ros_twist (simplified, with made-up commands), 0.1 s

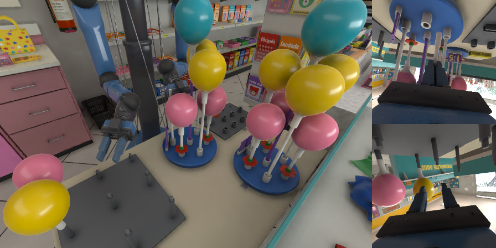R 640 -233 916, 84 -45 -30, 47 88 0, 38. L 464 97 913, 82 14 -55, -17 99 1, 8. Base. Camera 1042 -146 1314, -73 30 -62, 37 93 1

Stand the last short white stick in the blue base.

right_twist: {linear: {x: 0.148, y: -0.176, z: -0.088}, angular: {x: 0.00, y: 0.05, z: -0.56}}
right_gripper: {position: 0.038}
left_twist: {linear: {x: 0.037, y: -0.094, z: -0.031}, angular: {x: 0.00, y: 0.00, z: 0.00}}
left_gripper: {position: 0.000}
cmd_vel: {linear: {x: 0.000, y: 0.000}, angular: {z: 0.00}}
